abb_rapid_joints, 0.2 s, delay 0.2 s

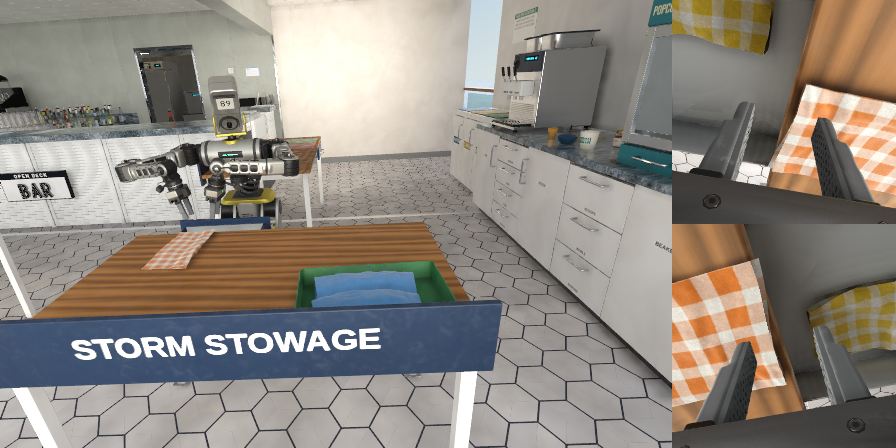R joints 82 47 -79 113 92 -86 -23, 402 -130 880, 0 21 -98, -100 2 1, 45. L joints 85 22 -83 101 90 -82 -12, 406 -13 879, -1 -24 -97, 100 -2 -1, 45. Torso joints 319. Base. Camera 1818 557 1377, -93 -4 -38, -2 100 -6
T_ROB_R: MoveAbsJ [82.3,46.8,-78.5,113.2,92.5,-86.4,-22.9], vmax, fine, tool0;
T_ROB_R: g_MoveTo 44.7;
T_ROB_L: MoveAbsJ [85.4,21.9,-82.9,101.0,90.2,-82.4,-12.5], vmax, fine, tool0;
T_ROB_L: g_MoveTo 45.0;
Set_torso [319.1];
Set_base [0.0,0.0,0.0];

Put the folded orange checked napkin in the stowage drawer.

T_ROB_R: MoveAbsJ [82.8,41.9,-78.8,97.2,92.3,-87.0,-34.0], vmax, fine, tool0;
T_ROB_L: MoveAbsJ [85.0,16.4,-82.0,83.8,90.8,-81.7,-24.7], vmax, fine, tool0;
Set_torso [319.9];
